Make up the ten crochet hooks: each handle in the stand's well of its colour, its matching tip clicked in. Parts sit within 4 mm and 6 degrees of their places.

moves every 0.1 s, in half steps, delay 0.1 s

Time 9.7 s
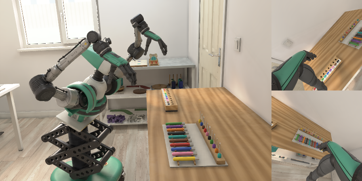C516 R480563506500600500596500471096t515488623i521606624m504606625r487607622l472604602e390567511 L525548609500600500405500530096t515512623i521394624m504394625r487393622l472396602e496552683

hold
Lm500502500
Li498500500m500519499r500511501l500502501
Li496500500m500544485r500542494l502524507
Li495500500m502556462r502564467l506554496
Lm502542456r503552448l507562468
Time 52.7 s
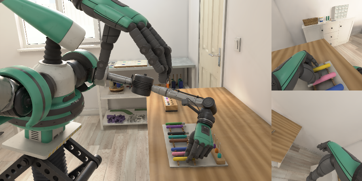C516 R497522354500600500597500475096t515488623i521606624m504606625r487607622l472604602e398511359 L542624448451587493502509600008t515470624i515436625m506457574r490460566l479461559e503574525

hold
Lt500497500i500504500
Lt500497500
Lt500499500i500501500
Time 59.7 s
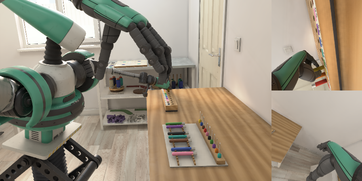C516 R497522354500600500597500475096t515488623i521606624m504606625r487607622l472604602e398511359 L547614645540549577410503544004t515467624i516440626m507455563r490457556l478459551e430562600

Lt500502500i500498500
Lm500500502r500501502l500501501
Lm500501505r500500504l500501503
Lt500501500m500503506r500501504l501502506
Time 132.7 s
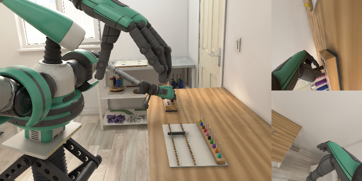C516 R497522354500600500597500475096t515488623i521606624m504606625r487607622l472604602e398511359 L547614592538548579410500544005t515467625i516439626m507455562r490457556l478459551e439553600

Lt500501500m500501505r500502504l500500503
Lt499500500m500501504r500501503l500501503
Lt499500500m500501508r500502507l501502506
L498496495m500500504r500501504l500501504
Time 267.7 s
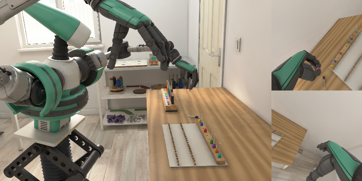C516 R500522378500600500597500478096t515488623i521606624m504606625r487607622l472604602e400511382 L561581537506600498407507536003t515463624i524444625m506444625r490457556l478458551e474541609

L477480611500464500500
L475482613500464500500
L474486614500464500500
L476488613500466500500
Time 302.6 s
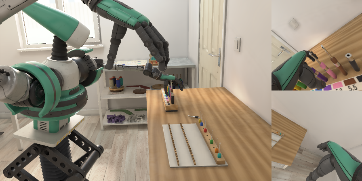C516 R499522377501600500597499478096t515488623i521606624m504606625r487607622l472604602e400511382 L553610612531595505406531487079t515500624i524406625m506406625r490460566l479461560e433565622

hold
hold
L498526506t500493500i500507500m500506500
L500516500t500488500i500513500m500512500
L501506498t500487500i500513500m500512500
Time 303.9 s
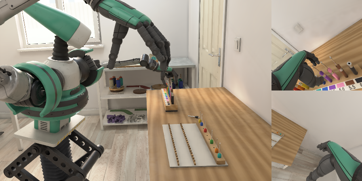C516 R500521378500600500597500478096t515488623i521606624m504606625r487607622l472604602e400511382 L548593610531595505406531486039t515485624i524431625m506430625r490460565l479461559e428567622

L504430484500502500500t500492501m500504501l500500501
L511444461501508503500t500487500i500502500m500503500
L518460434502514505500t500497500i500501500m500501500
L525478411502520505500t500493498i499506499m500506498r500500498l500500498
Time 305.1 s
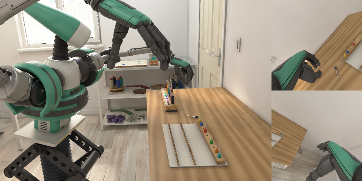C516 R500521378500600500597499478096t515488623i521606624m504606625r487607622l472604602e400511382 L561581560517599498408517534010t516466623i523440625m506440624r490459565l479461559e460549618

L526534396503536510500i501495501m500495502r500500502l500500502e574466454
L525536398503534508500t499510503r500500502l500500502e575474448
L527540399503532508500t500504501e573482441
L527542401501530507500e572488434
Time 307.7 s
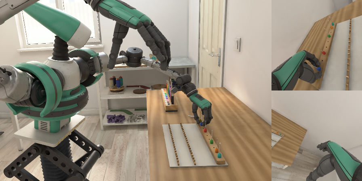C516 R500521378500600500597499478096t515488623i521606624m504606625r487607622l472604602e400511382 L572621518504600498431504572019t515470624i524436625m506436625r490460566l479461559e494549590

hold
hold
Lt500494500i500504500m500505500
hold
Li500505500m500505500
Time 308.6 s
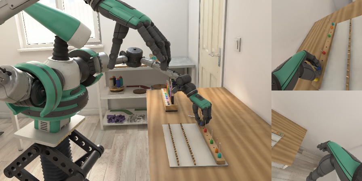C516 R500522378500600500597500478096t515488623i521606624m504606625r487607622l472604602e400511382 L572621518504600498431504572006t515465625i524443626m506443626r490460566l479461559e494549590

Lt501488496i498504498m500505497r500500498l500500498
Lt502482494i498505498m499507497r500500497
Lt502487496i499505498m499505498l501500497
L500496500i499506498m499506498r500500497
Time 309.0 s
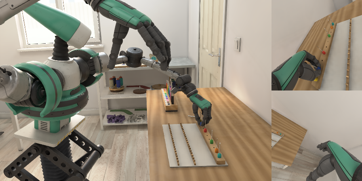C516 R500522378500600500597500478096t515488623i521606624m504606625r487607622l472604602e400511382 L572621518504600498431504572004t515462624i524443626m506444625r490460564l478461558e494550590

L500490500t501488496i499507497m500506497r500500497l501499498
L500476500l501500498
L500460500r500500497l500500498
L500438500
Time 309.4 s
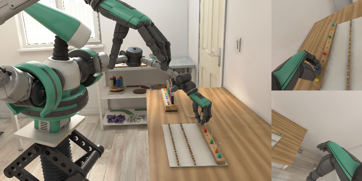C516 R500522378500600500597500478096t515488623i521606624m504606625r487607622l472604602e400511382 L572618518504600498431504572004t515463624i524443625m506444625r490460561l479460555e493549590

L500418500m500505498r500499497l500500498e493470506
L496408509500498500500e486466514
L492408525500494500500e478468523
L488418547500486500500r500499498l500499499e469476535
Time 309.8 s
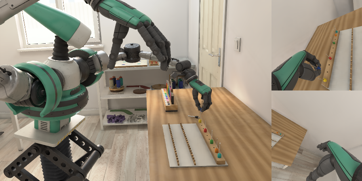C516 R500522378500600500597500478096t515488623i521606624m504606625r487607622l472604602e400511382 L572603518504600498430505572004t515462624i524443625m506444625r490459558l479460553e491543592

L483428569500480500500t501486495i498507497m500506497l500499499e458482546
L480440587500476500500t501485494i498508497m500507497l500499499e451492554
L477450596500472500500t501483494i498509497r499499499l500499499e440498554
L475460602499468502500m499508496
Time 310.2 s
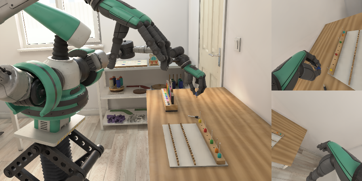C516 R500521378500600500597500478096t515488623i521606624m504606625r487607622l472604602e400511382 L568586534505600498420505560004t515462624i524443625m506444625r490458556l478459552e483540602

L475466602499466502500t501484494r499499499
L476468603500466500500
L476470604500464500500
L475474606500462500500
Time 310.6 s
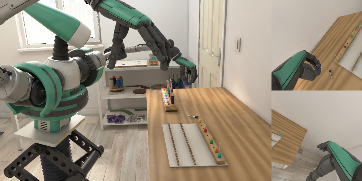C516 R500522378500600500597500478096t515488623i521606624m504606625r487607622l472604602e400511382 L563579556506600498408506538003t515462624i524443625m506444625r490458556l478459551e470543612

L475480606500462500500
L475486606500464500500
L475492606502464501500
L474496608502464501500
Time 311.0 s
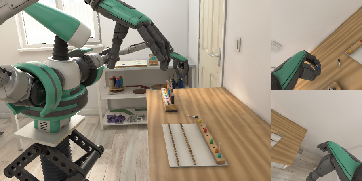C516 R500522378500600500597500478096t515488623i521606624m504606625r487607622l472604602e400511382 L557575578506600499401506512003t515462624i524443625m505444625r489458556l478459551e458549619

L474498608500464500500
L474500608500466500500
L474502608500468500500e464528505
L475512600500472500500e466534504
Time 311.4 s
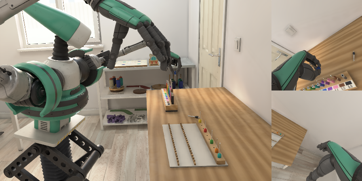C516 R500522378500600500597500478096t515488623i521606624m504606625r487607622l472604602e400511382 L551575602507600500401507486003t515462624i524443625m505444625r489458556l478459551e448554621

L479524586502478501500
L485538565502482501500
L492554538503486499500
L497562514501492498500
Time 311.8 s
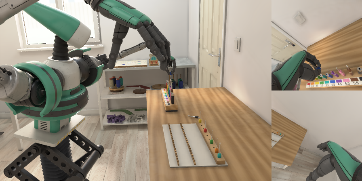C516 R500521378500600500597499478096t515488623i521606624m504606625r487607622l472604602e400511382 L548580617506600501404506472003t515462624i524443625m505444625r489458556l478459551e442560622

L499564502
L500554500
L500538500
L500522500
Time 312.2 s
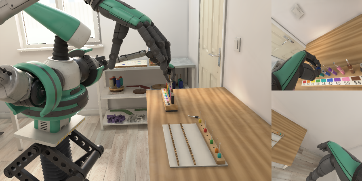C516 R500522378500600500597500478096t515488623i521606624m504606625r487607622l472604602e400511382 L547594619507600502405507469003t515462624i524443625m505444625r489458556l478459551e438562622

L500512500
L500506500
hold
hold
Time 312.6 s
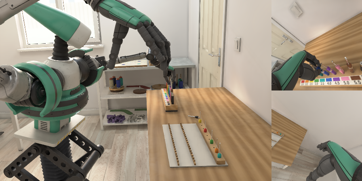C516 R500522378500600500597500478096t515488623i521606624m504606625r487607622l472604602e400511382 L547596619507600502405507469003t515462624i524443625m505444625r489458556l478459551e437562622

hold
Li497510496m500507497r500499500
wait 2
L496500499500498500500
L492502499
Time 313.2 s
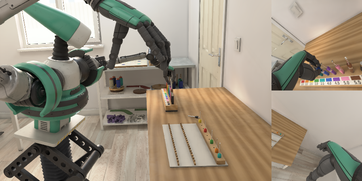C516 R500522378500600500597500478096t515488623i521606624m504606625r487607622l472604602e400511382 L547596619507600502405507469003t515462624i523443625m506444625r490457556l478459551e437562622

L496506500
L499508504
L501510503
L500510500
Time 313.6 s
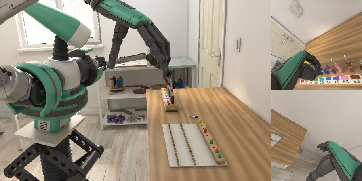C516 R500522378500600500597499478096t515488623i521606624m504606625r487607622l472604602e400511382 L547598619507600502406507468003t515462624i523443625m506444625r490457556l478459551e436562622

L499510497e501510498
L498512499e501510498
hold
hold
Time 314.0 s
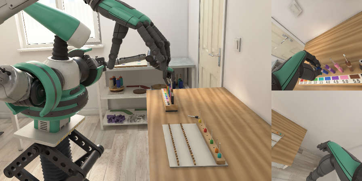C516 R499521378501600500597499478096t515488623i521606624m504606625r487607622l472604602e400511382 L546599619507600502406507468003t515462624i523443625m506444625r490457556l478459551e436564622

hold
L497504501502500490500t500492497i499505498m500504498
L494502500503500482500t501500500i500501500m500501500
L493502501502502484500t500501500i500499500m500499500
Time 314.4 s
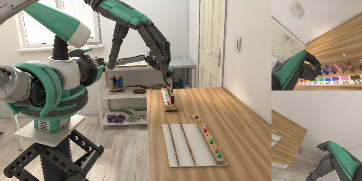C516 R500522378500600500597500478096t515488623i521606624m504606625r487607622l472604602e400511382 L547599619510599502406510468003t515462624i523443625m505444625r490457556l478459551e435564622

L497500501502504490500t500501500i500498500m500498500
L500498500503510493500t500502500i500498500m500497500
L500496500504514489500t500502500i500497500m500497500
L500494500505516487500t500509500i500491500m500490500r500502504l500500502
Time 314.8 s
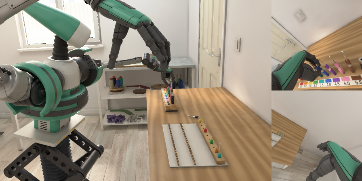C516 R500522378500600500597500478096t515488623i521606624m504606625r487607622l472604602e400511382 L546599619519598504406519472008t515464624i524441625m505442625r490457556l478459551e430567622

L498494499505516487500t500514500i500487500m500487500r500501503l500501503
L500494500504514489500t500518500i500483500m501483500r500502507l501503504
L500496500503510493500t500518500i500483500m501483500r500500504l501502505
Lt500518500i500482500m501482500r500500504l500500503
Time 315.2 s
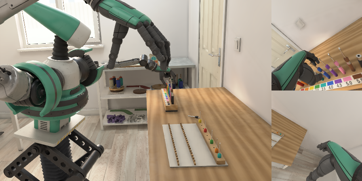C516 R500521378500600500597499478096t515488623i521606624m504606625r487607622l472604602e400511382 L547598619529596505406529484040t515480624i524425626m506426625r490459561l478461555e426569621

L500498500501502498500t500517500i500484500m500483500r500500502l500500503
Lr500500502
Ll501500502
Lr500500502
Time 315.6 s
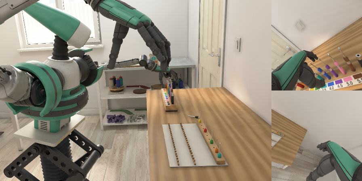C516 R500522378500600500597500478096t515488623i521606624m504606625r487607622l472604602e400511382 L547597619530595505406531486077t515499624i524407626m506407625r490459564l478461558e425569621

Lr500501501l501500501
Lr500501501
hold
L502502501
L508508501
L514516501
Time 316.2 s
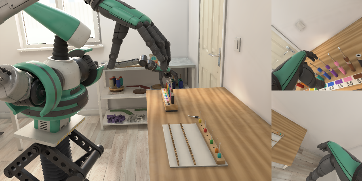C516 R500522378500600500597499478096t515488623i521606624m504606625r487607622l472604602e400511382 L547598619530595505406531486078t515500624i524406626m506406625r490460566l479461560e426569621

L519524501
L519528501498500499500
L513526501e509506499
L504522501
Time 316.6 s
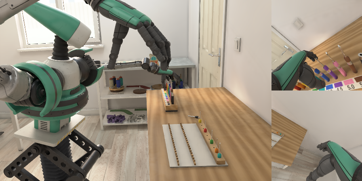C516 R500522378500600500597500478096t515488623i521606624m504606625r487607622l472604602e400511382 L551603619530595504406530485078t515500624i524406626m506406625r490460566l479461560e429568621

L500518500
L500516500
L500514500
L500512500
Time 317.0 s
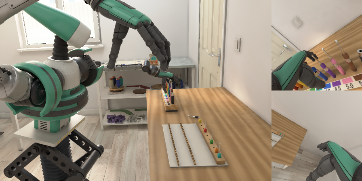C516 R500522378500600500597499478096t515488623i521606624m504606625r487607622l472604602e400511382 L551607619530595504406531485078t515500624i524406626m506406625r490460566l479461560e429569621

L503512497
L508516497
L508520497
L506524500500498500500
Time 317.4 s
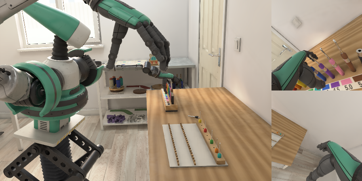C516 R499521378501600500597499478096t515488623i521606624m504606625r487607622l472604602e400511382 L552608618531595504406531486078t515500624i524406626m506406625r490460566l479461560e430568621

L504528506
L503530510
L501534513
L500536515
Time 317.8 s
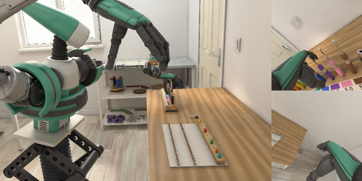C516 R499522377501600500597499478096t515488623i521606624m504606625r487607622l472604602e400511382 L553609619532595505406532485079t515500624i524406626m506406625r490460566l479461560e431568622

L499530513
L497532512
L495534513
L495536513
